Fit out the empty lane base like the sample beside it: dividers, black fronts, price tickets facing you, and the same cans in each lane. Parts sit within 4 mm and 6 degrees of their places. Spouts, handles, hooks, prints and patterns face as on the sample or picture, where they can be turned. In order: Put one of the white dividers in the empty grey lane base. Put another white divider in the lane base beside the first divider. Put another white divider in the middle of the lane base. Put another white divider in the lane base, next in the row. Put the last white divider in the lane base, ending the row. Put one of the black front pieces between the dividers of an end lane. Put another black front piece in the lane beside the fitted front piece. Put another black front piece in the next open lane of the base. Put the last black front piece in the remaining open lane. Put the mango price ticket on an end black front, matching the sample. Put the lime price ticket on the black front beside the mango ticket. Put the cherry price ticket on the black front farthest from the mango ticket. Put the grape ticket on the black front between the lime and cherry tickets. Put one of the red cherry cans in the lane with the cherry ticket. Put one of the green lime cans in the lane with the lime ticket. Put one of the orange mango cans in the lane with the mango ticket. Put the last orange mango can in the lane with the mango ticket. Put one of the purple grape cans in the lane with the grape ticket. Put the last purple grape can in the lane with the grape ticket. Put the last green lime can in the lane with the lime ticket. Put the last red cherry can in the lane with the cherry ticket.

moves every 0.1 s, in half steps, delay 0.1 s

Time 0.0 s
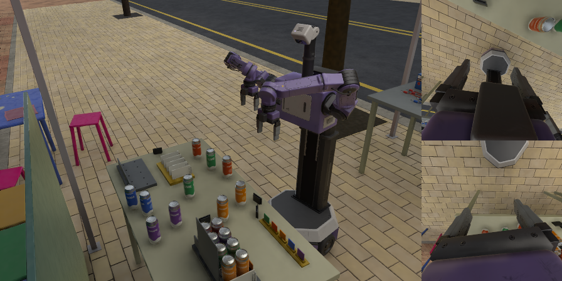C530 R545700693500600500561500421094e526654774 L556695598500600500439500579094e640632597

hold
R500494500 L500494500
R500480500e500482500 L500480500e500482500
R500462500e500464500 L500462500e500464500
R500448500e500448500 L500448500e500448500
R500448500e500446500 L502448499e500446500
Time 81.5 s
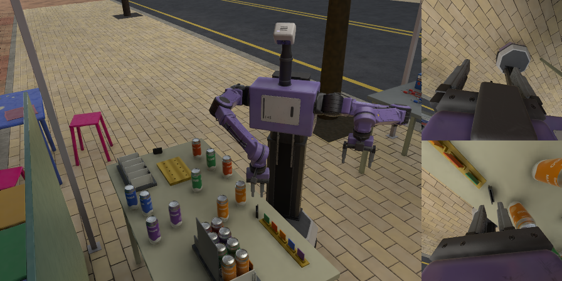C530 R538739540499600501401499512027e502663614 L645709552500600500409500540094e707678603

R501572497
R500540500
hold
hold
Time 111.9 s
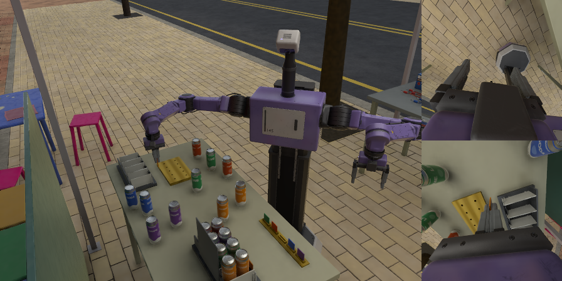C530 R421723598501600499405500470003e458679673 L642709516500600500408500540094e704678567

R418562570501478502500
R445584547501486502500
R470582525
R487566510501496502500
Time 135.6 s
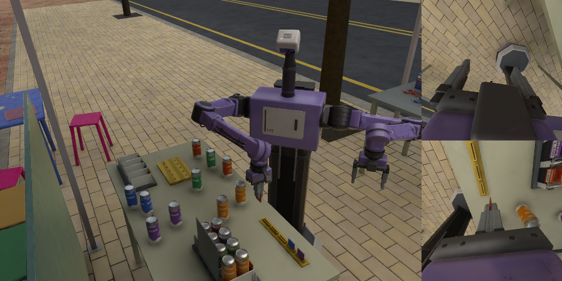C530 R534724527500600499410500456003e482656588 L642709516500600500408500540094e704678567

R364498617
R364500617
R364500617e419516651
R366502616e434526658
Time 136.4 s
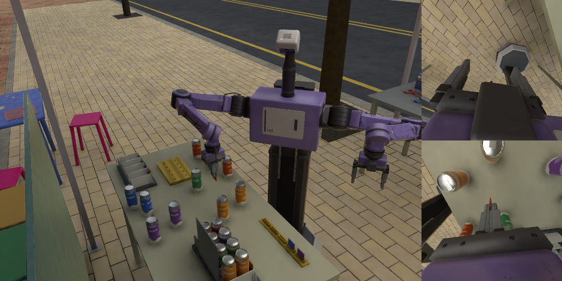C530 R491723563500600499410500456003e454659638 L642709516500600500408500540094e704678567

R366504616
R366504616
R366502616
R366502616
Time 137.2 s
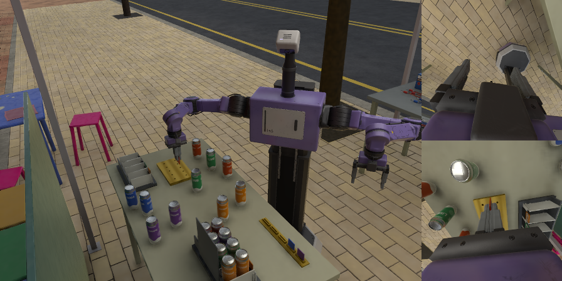C530 R447723601501600499411500455003e463686682 L642709516500600500408500540094e704678567

R363500620
R362502618
R364502617
R364502617
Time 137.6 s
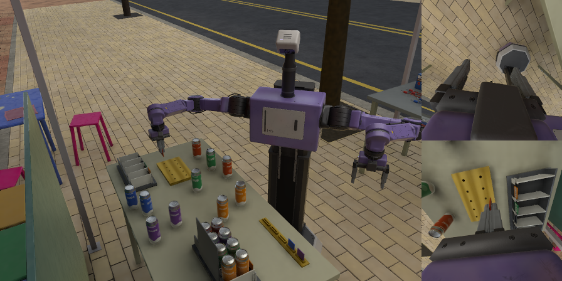C530 R421723623501600499410500455003e469687689 L642709516500600500408500540094e704678567

R365502619
R366500616
R374504610
R393520593
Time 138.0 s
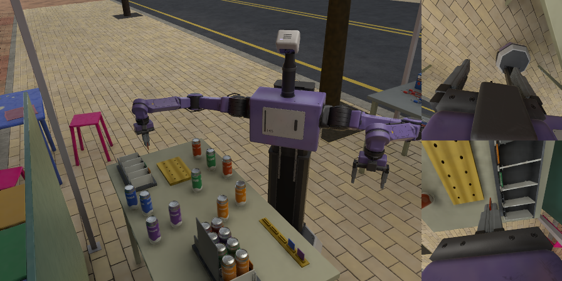C530 R399723642501600499410501456003e468684689 L642709516500600500408500540094e704678567

R417540573
R446570546
R470588527
R488586512
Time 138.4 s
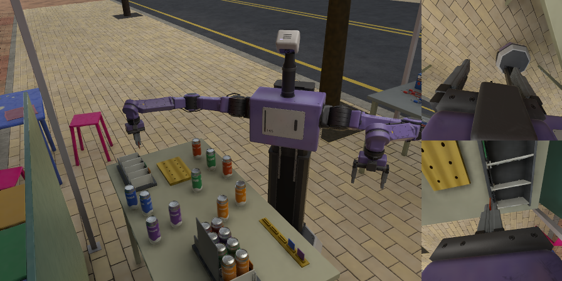C530 R386730653501600499410501456003e464682684 L642709516500600500408500540094e704678567

R495566504
R499538503
hold
hold
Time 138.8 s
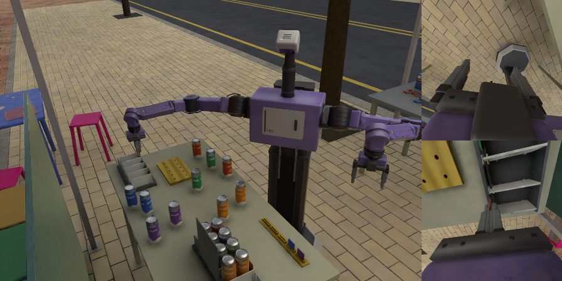C530 R385741654500600500410500455003e464685683 L642709516500600500408500540094e704678567

R500500500
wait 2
R500504500
R500510500500502500500
R499514498
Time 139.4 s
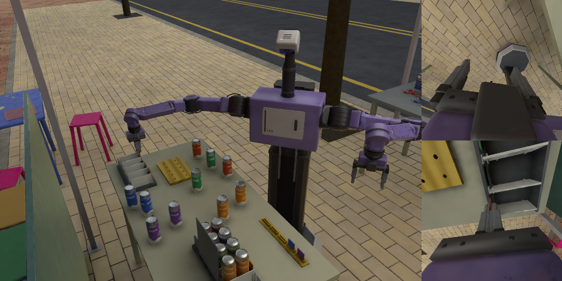C530 R385741654500600500410500456003e464685683 L642709516500600500408500540094e704678567

R499516498
hold
hold
hold
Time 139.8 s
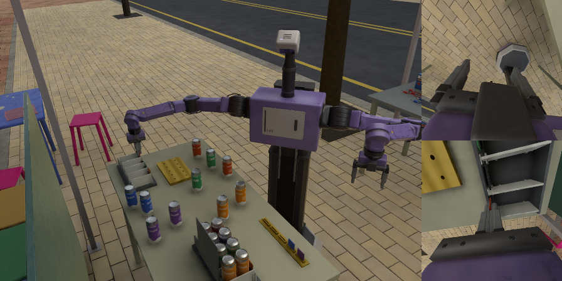C530 R385744654500600500410500456003e464685683 L642709516500600500408500540094e704678567

hold
R501502502
hold
R501506502
R500510500
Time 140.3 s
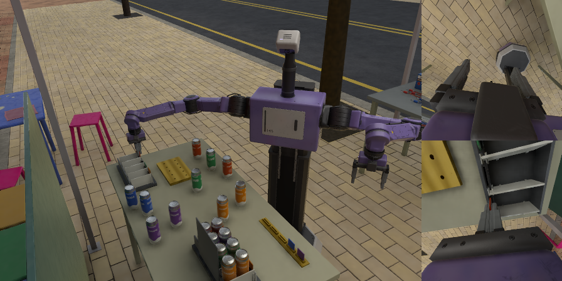C530 R385744654500600500410500456003e464685683 L642709516500600500408500540094e704678567

R500514500
R500514500
hold
R500504500
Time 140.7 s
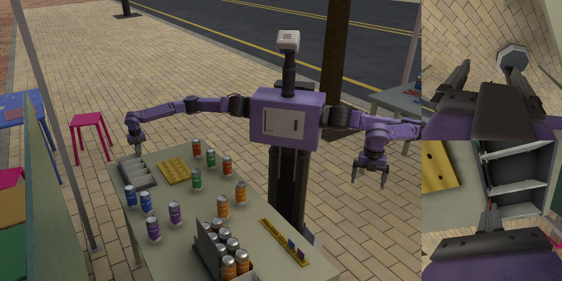C530 R385746654500600500410500456003e464686683 L642709516500600500408500540094e704678567

hold
hold
R500506500
R500510500
R500514500
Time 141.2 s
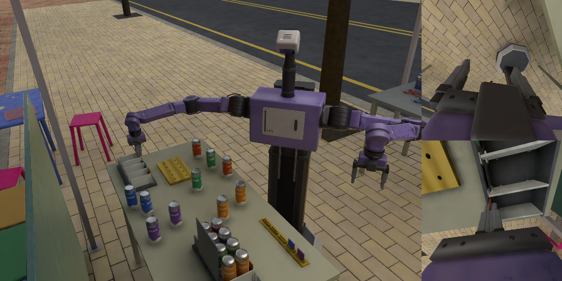C530 R385747654500600500410500456003e464686683 L642709516500600500408500540094e704678567

R500512500
R500508500
hold
hold
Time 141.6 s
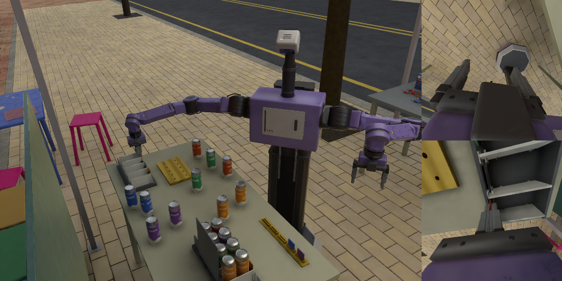C530 R385749654500600500410500456003e463686683 L642709516500600500408500540094e704678567

hold
hold
hold
hold
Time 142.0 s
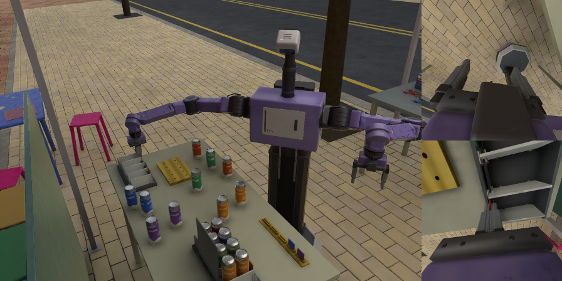C530 R385749654500600500410500456003e463686683 L642709516500600500408500540094e704678567

hold
R500502500500498500510
R500502500500498500506
hold
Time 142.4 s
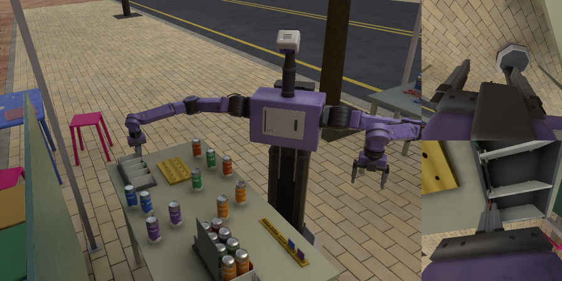C530 R385749654500600500410500456003e463686683 L642709516500600500408500540094e704678567

hold
hold
hold
hold
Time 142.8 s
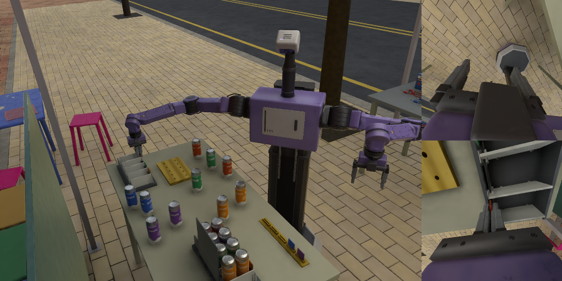C530 R385749654500600500410500456007e463686683 L642709516500600500408500540094e704678567

R500486500 L489506494500510500460
R500468500 L476514487502522499460
R500436500 L450528472504546498460
R502406499 L426540459505568496460
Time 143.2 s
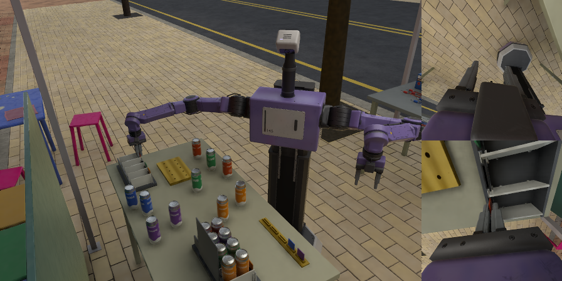C530 R385746654500600500410500455007e464686683 L640711515500600500411500546052e704678566

R509378491500498500500 L404550445506588495467
R523364483500494500500 L392558437506600493500
R547364463500484500500 L385562431506606493500
R572374445502474499500 L384564430504608494500
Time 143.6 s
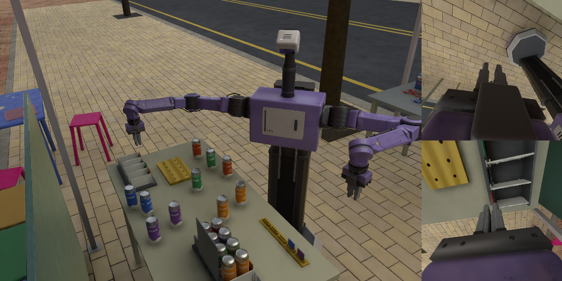C530 R387726653500600499411499454007e464683684 L624719506505600503444500583017e695669551

R600402426502462499500 L384562430501608493500e386492405
R621432409502456499500 L383562430499610494500e382510415
R635464401502452499500 L383562430497610493500e381524427
R640484397501450497500 L380562429497610493500e380534438
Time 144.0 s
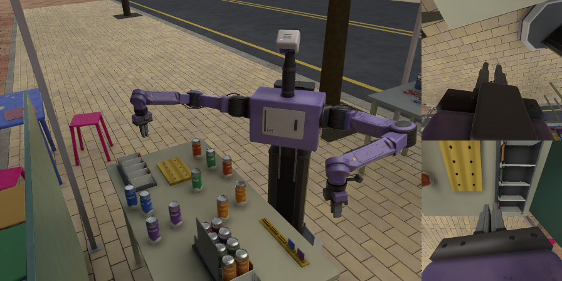C530 R403710640499600500423499436007e467680689 L605730495511599500504499600017e675665534

R640496397501448497500 L379562428495608494500e380544449
R640502397499448498500e498510496 L379562428495608494500e381548460
R640502397499448498500e488510483 L385560431493602494500e390548471
R642502396499450498500 L397554437491594495500
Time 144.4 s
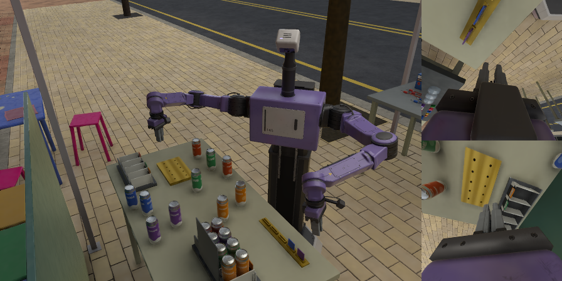C530 R426709623498600500445499416007e469681691 L585740483513599491562499578017e655671524

R642500396501450497500 L418540451493572499500
R640502397500450496500 L443528467496550500500
R629500406498452496500 L469516481496528500500
R614500417499458498500
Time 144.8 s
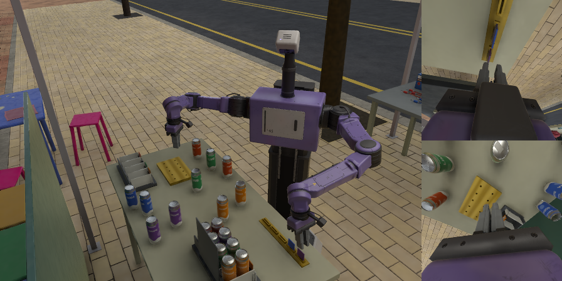C530 R446709608499600501468500405007e464681685 L572747475510598484587499550017e640677522

R586500439499468498500
R560502457499480498500
R531502477499488498500
hold
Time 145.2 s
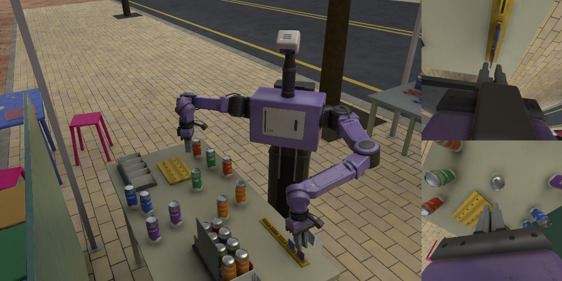C530 R463709595499600501488500401007e459678676 L571747474509598482590500545017e639678522

R504500498
hold
hold
L500510500
L498520501e498516501
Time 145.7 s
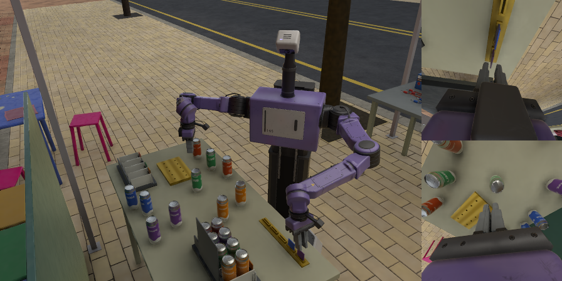C530 R464709595499600500490500401007e459678675 L570747474509598482589500545017e639678522

L498534501
L498540501501500502500
L500540500
L503536501
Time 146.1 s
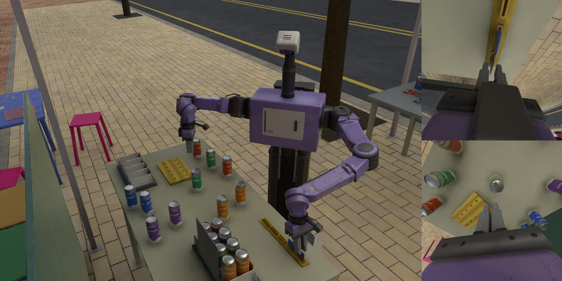C530 R464709595500600500490500401007e459678675 L570753474509598482589500545017e638681522

L503524501500500500500
L500512500
hold
L500500500500500500484
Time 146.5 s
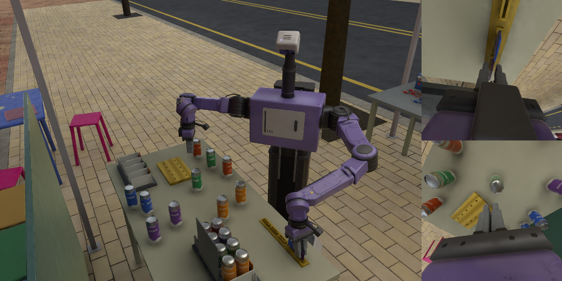C530 R464709595500600500490500401007e459678675 L570757474509598482589500545017e638683523

hold
hold
L500500500
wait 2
L500486500
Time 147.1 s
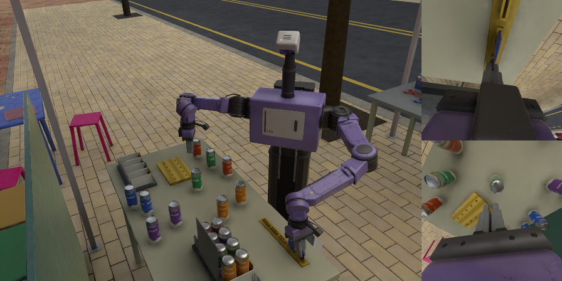C530 R464709595500600500490500401007e459678675 L570757474509598482589500545003e637683523

L500468500
L500432500
L503404503500494500500e514454498
L510392507500480500500e515452500
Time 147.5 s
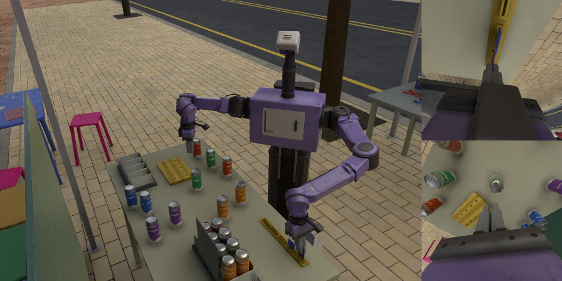C530 R464709595500600500490500401007e459678675 L570750474509598482589500545003e638680522

L517398514502462499500
L529426520502438499500
L538454526502418499500
L545480532502402499500e515464504
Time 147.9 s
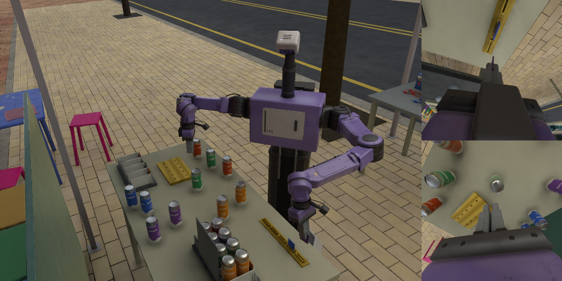C530 R464709595500600500490500401007e459678675 L573734477512598485576501565003e641672523

L547492536502396499500e518470505
L547498536502396499500e520476504
L542500534502402499500e520474506
L534502526500420500500e518478505
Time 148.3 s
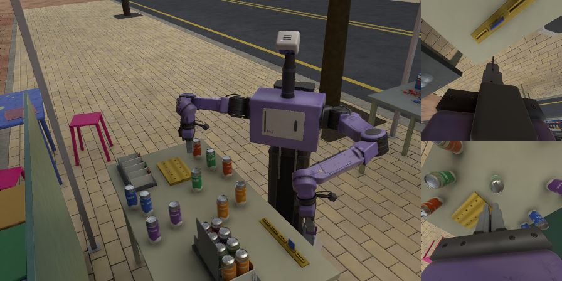C530 R464709595500600500490500401007e459678675 L581733482518598495527500596003e644666523

L525502521500440500500e515486504
L515500513500464500500
L507500506
hold
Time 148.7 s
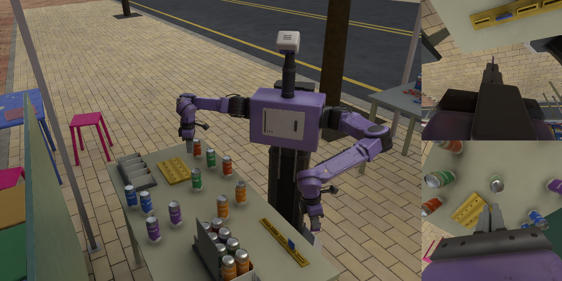C530 R464709595500600500490500401007e459678675 L585733485519598501495500600003e647663524

hold
hold
B500500499
B500500495
B500500487
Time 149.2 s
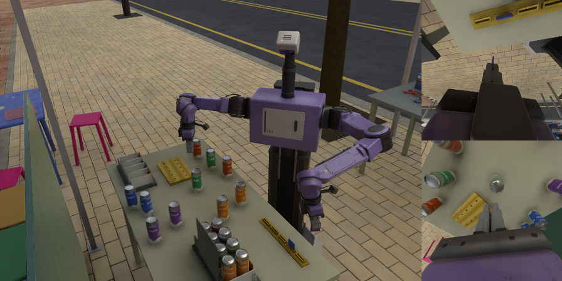C530 R464709595500600500490500401007e459678675 L585733486519598501493500600003e647663524

B500500476
L496498502 B500500465
R499500503 B500500456
B500500448
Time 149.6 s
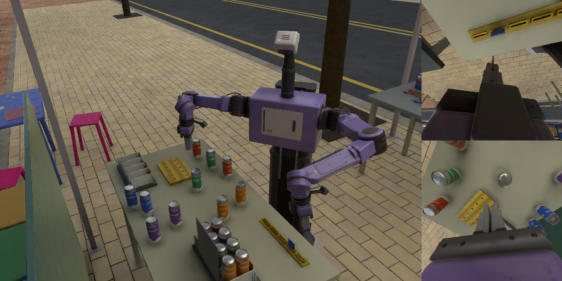C530 R461709604499600500482500402007e461678683 L574733486519598500501500600003e640663521

R499500503 L498500501 B500500440
R499500503500502500500 B500500433
B500500427
B500500422
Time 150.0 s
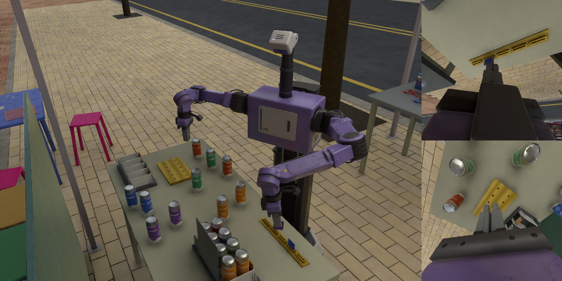C530 R457709628500600500465500406007e471678703 L547733491519598497518500598003e620663514

B500500418
R501498502 B500500416
B500500415
L500500500 B500500415
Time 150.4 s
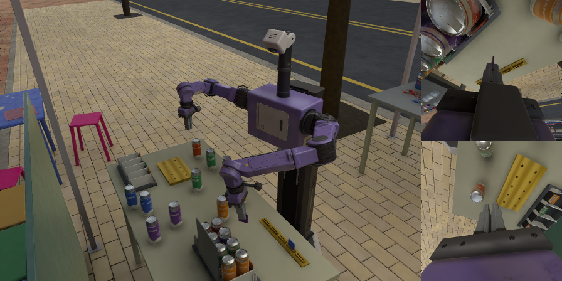C530 R458709655500600501446500416007e490678729 L518733503518598493538500592003e591663510

L498500501500502500500 B500500416
B500500419
L500498500 B500500422
L502498499 B500500427
